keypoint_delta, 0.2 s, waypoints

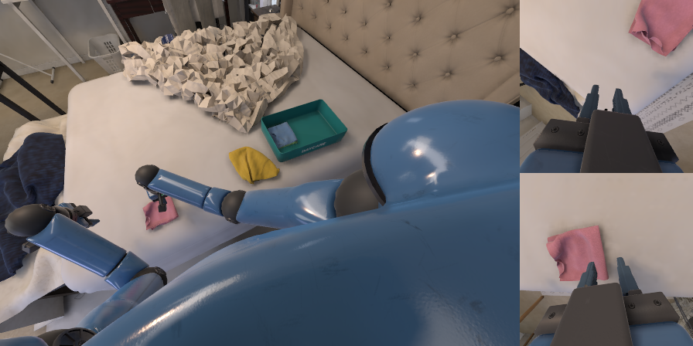R -399 732 269, -14 99 2, 84 11 53, 39. L -612 628 151, -29 93 23, 67 37 -64, 28. Base. Camera 809, 0 88 48, 100 0 0

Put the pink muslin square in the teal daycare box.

R485517489500500498500500498 L500500500 B500500500
